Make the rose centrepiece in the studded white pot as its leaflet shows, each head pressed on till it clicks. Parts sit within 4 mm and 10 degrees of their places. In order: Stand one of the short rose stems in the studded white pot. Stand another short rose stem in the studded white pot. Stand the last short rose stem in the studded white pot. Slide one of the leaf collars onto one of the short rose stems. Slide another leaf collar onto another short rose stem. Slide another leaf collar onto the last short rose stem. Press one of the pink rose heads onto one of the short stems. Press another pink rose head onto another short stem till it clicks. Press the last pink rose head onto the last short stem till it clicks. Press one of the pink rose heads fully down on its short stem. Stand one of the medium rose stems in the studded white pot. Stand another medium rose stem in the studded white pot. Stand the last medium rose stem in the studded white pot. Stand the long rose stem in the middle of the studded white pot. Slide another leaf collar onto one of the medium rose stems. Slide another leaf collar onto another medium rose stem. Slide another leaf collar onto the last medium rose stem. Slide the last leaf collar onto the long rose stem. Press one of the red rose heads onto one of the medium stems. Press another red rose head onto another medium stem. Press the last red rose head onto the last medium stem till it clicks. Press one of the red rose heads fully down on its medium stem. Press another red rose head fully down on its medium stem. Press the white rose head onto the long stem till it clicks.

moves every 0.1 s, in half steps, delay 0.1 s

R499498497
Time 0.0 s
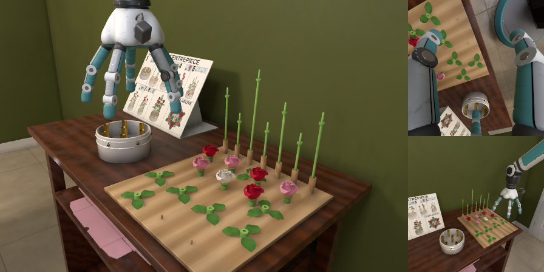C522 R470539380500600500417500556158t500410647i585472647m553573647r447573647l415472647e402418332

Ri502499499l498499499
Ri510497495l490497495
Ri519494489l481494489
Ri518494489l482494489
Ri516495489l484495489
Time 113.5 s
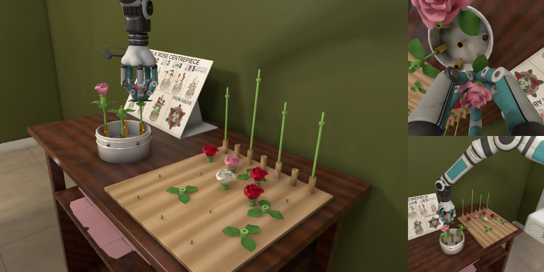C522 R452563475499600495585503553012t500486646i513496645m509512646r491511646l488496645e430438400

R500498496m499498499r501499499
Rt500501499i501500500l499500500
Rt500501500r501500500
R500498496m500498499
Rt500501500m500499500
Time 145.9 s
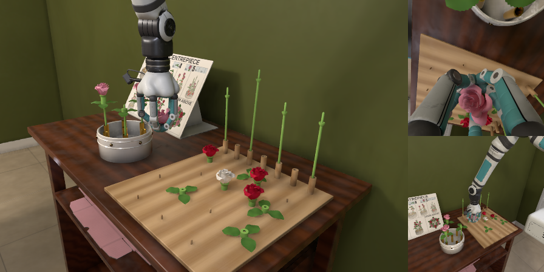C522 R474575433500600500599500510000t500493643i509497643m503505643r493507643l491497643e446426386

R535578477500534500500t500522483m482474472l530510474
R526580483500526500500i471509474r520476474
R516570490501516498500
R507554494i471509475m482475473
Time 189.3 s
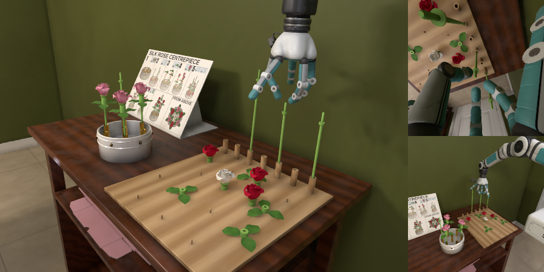C522 R552548427500600500581500441026t500479646i613463629m512517647r488517647l387463629e476446371

R499534497t500504500m497496500r503496500
R499526497t500504500m497496500r503496500
R499512497t500504500m497496500r503496500
R498502499t500504501m497496500r503496500
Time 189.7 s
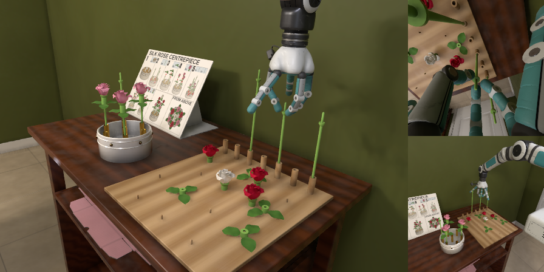C522 R552556427500600500581500441014t500484646i613463629m509512647r491512647l387463629e477451372

Rt500504501m496495500r503496500
Rt500501499m499498499r501499499
Rt500504497i499500501m497496497r503497497l502501502
Rt500507495i496501504m496495495r504495496l505502505
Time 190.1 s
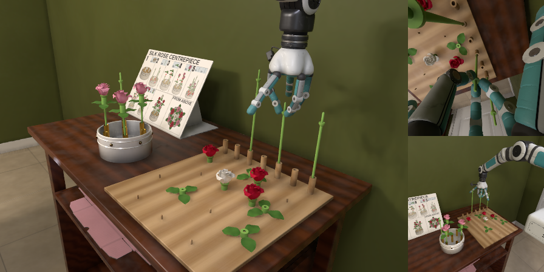C522 R552556427500600500581500441011t500486647i613463629m508510648r492510647l387463629e477451372

Ri492503507l506502505
Rl506502505
R499486497i494502505l506502505
R499466497i494502505l506502505
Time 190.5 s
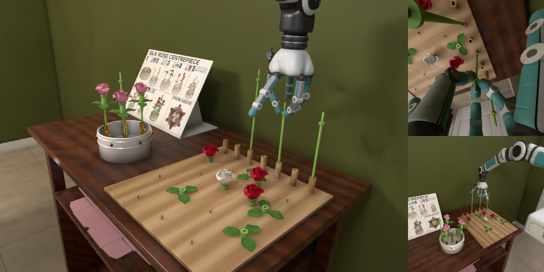C522 R552556427500600500581500441009t500487646i606466636m507510647r493510647l394465635e477450372

R499448497i494502504l506502504
R499438497i496501502l506502504
R482436500i498501502l506502504
R455438507498498499500i495501503l507502504
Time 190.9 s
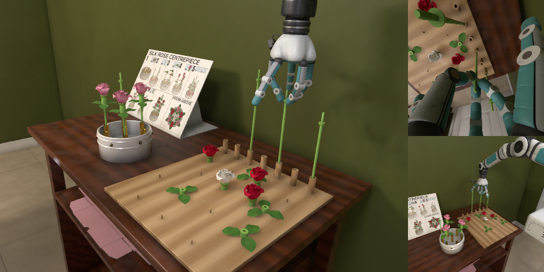C522 R552545427500600500581500441009t500487646i599468640m507510647r493510647l401468640e475442370

R424438515498494499500
R398440521500492500500i497501502l504502502
R385444524500490500500i498501501l504502502
R383446524499490502500
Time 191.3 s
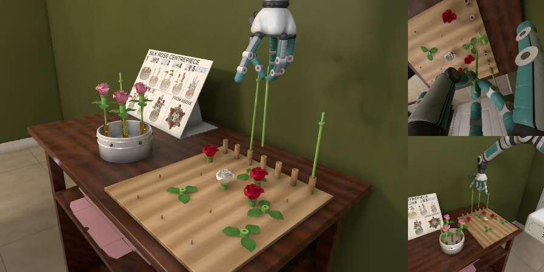C522 R537534430501600500583499444009t500487646i595469643m507510646r493510647l407470643e466426370

R383450524499490502500
R383452524499490502500i499500500l502500501
R381452524499492502500i498501501m496496497
R381450524499492502500
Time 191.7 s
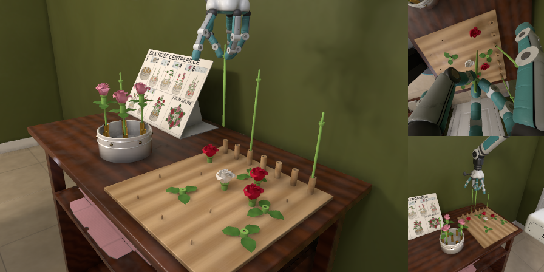C522 R510523436501600500587499451009t500487646i594470643m507510646r493510647l410471645e450410369

R382450526499490502500i497501501
R382452526499490502500
R383452524501490503500
R383452524501490503500
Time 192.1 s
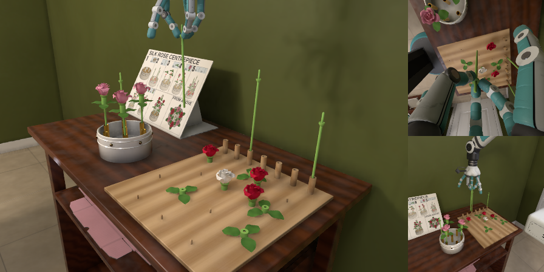C522 R480511443501600499591499458009t500487646i590471645m507510647r493510647l411471645e432398365

R381452524499490502500
R381452524499490502500
R383452524499490502500
R383454524499490502500
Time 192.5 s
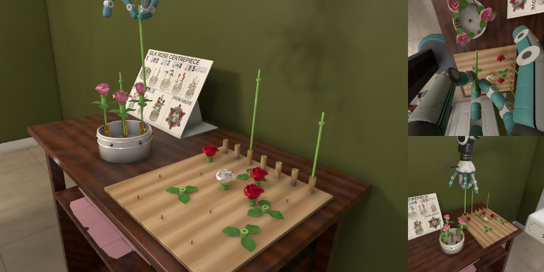C522 R457502448501600499593499464009t500487646i590471645m507510647r493510647l411471645e423394363

R390482522501492503500
R407530518501492503500
R437578512
R473612505
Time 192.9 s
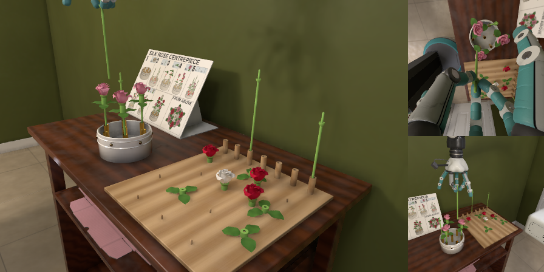C522 R431502454500600499596499472009t500487646i590471645m507510647r493510647l411471645e415395366

R496620498
R503614495
R503592495
R500564496
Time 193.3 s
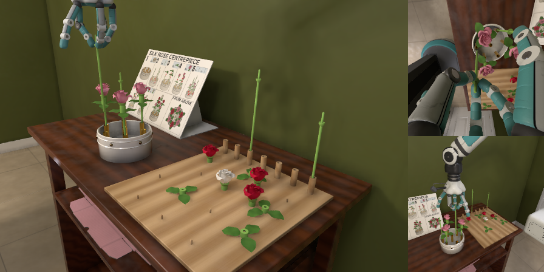C522 R430525455500600499596500471009t500487646i590471645m507510647r493510647l411471645e416401375

R500536496
R500512496
hold
R501498498
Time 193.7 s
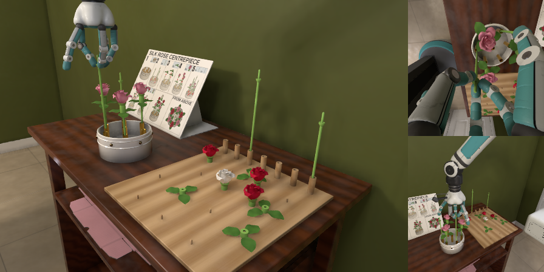C522 R429535454500600499596500471009t500487646i590471645m507510647r493510647l411471645e417405379

R501498498
hold
hold
R502496496
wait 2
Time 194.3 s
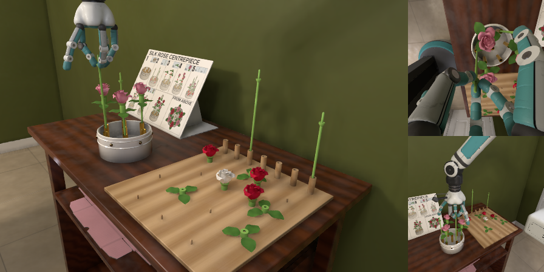C522 R430535454500600499596500471009t500487646i590471645m507510647r493510647l411471645e417405379

hold
R497506492
R496516489
R497518492
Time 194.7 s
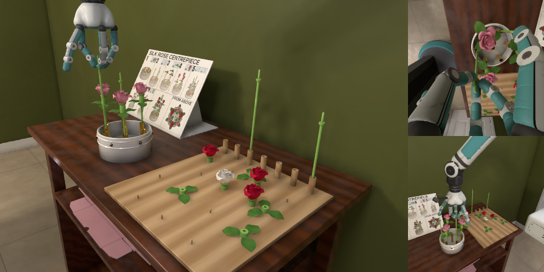C522 R430536454500600499596500471009t500487646i590471645m507510647r493510647l411471645e417405379

R500514496
hold
R499500497
Ri499500500m497496498
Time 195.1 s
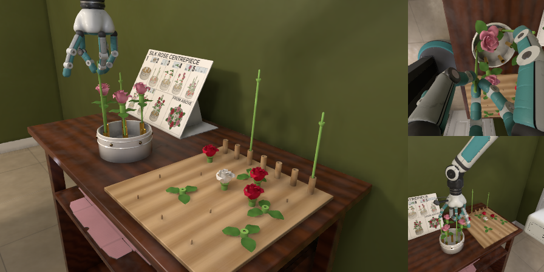C522 R429539453500600499596500471009t500487646i590471645m507510647r493510647l411471645e417406380

hold
R500500496
R501514498
R502530501498500499500
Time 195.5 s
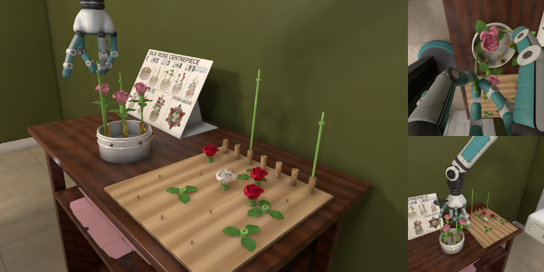C522 R429540453500600499596500471009t500487646i589471645m508510647r493510647l411471645e417406380

R500544500
R496548498
R495538496501498498500
R496522494
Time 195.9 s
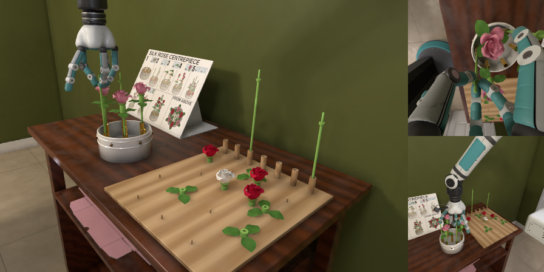C522 R429550454500600498596499471009t500487646i589471645m508510647r493510647l411471645e418411386

R498510495503500499500
R500502496
hold
hold
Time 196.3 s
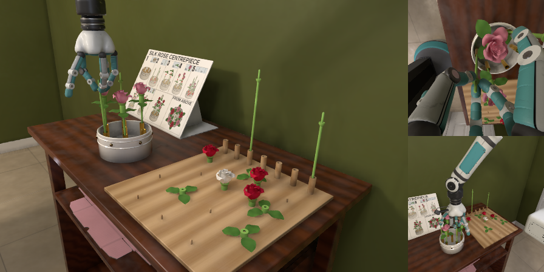C522 R429552454501600499596499472010t500486646i589471645m508510647r493510647l411471645e418413387

Rt500505498m497497498r503496498
R499498497t500502499m499499499r501499499
Rt500499500m500501500r500501500
hold
Rt500499500m501501500r499501500
Rt500499500
Ri503499499m501501500r499501500l497499499
R502490496t500497500m502503500r498503500
R502476496t500494500i510497495m504506500r496506500l490497494
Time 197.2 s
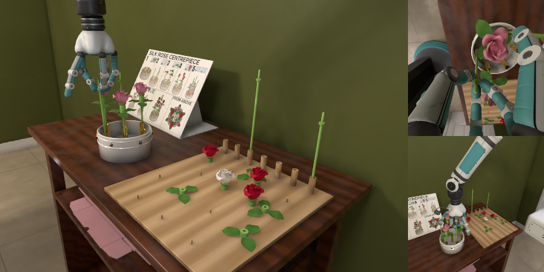C522 R429552453501600499596499472014t500485646i590471644m509512647r492512647l409470645e418413387

R499462497t500492500i515495491m505507500r495507500l488496493
R499452497t500495500i515495490l487496492
R514446493i512496491m502503500l489497492
R535444486500502500500t500499500i508497493
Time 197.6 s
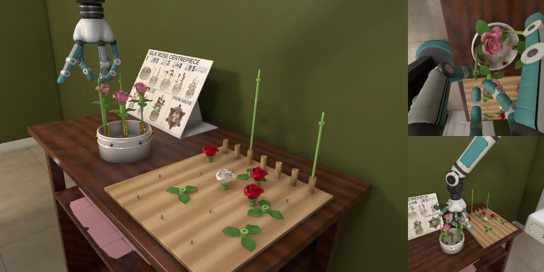C522 R429543453501600499596499472029t500477646i605466635m513518647r487518647l396466637e417409383

R567450474500504500500i506498495l494498495
R598462464500504500500l495498495
R616474459501504498500
R623482458503504499500
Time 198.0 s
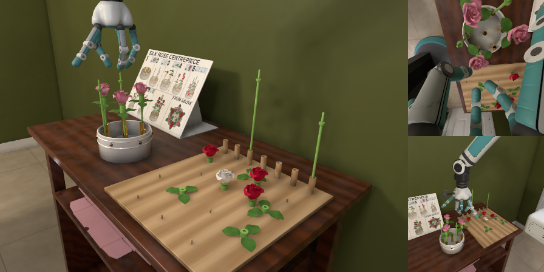C522 R446534448501600500595499469031t500476646i613463629m514519647r487519647l390464631e423403376

R623490458501504498500l496499497
R623494458501506498500
R622496456501506498500l498499498
R623496454501504498500
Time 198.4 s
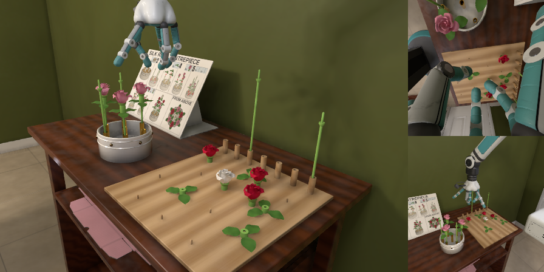C522 R478532438501600501594499465031t500476646i613463629m514519647r487519647l387463629e437403370

R624494457501504498500
R621496458501506498500
R621498458501506498500
R624496457503504499500
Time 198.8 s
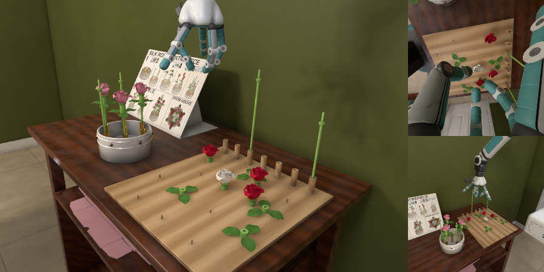C522 R502531430501600502593499462031t500476646i613463629m514519647r487519647l387463629e446406367

R624496457503504499500
R622496456501506498500
R621498458501506498500
R621500458
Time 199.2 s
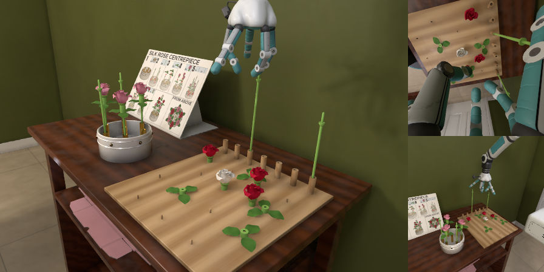C522 R530531421501600503591500459031t500476646i613463629m514519647r487519647l387463629e459414364

R622508456501504498500
R621516458502506496500
R611530461504504497500
R593546466503504499500
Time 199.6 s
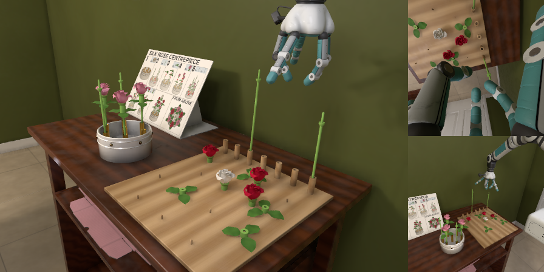C522 R560535411502600504590500456031t500476646i613463629m514519647r487519647l387463629e477433361

R562552476
R530546488
R508528497
R500510500
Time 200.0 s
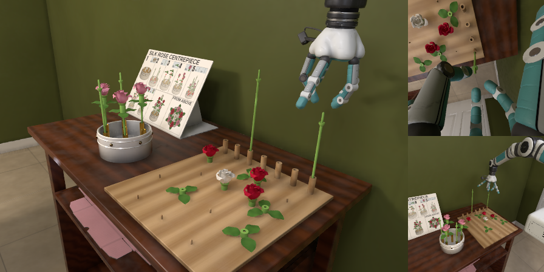C522 R569545408502600505589501454031t500476646i613463629m514519647r487519647l387463629e483446360

hold
hold
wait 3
R496498498
hold
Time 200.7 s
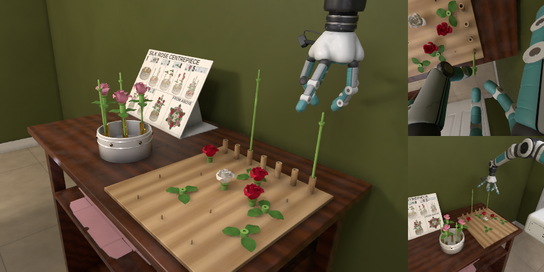C522 R569545408502600505589500454031t500476646i613463629m514519647r487519647l387463629e483447360

hold
R498500499m499499500r500499500
R496512498t500504500m497497500r502496500
R496526498t500505500m497496500r503495500
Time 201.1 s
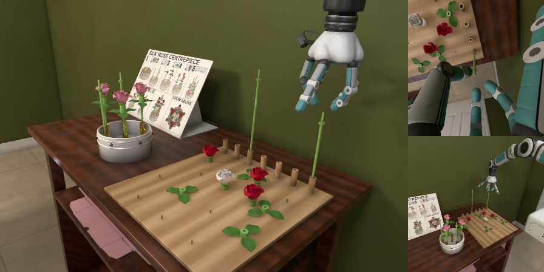C522 R569546408502600505589500454031t500476646i613463629m514519647r486519647l387463629e483447360

R496534498t500505500m497495500r503495500
R496536498t500505500m497495500r504495500
R497532496t500505500m496495500r504495500
R499526497t500505500m496495499r504495499
